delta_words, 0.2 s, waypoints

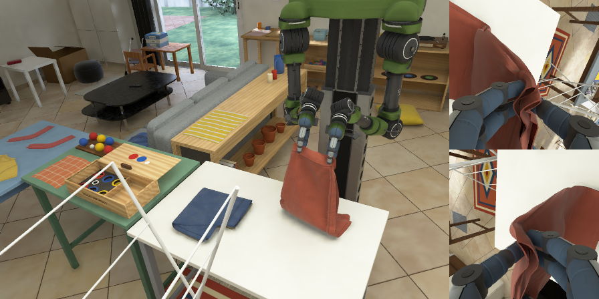R 232 723 1144, -29 81 -50, 25 57 78, 0, tips 0 -5 145, 12 10 148, -12 11 148. L 334 745 1080, -32 77 -55, -26 -63 -74, 0, tips 0 7 145, 12 -8 147, -12 -7 148. Base. Camera 1852, -5 52 85, 100 9 0

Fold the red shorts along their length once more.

R up 2 away 1 tipaway 0 open 1t500531479i500473485m500474486 L right 1 up 2 tipaway 0t500471481i500524487m500527486 B500500500
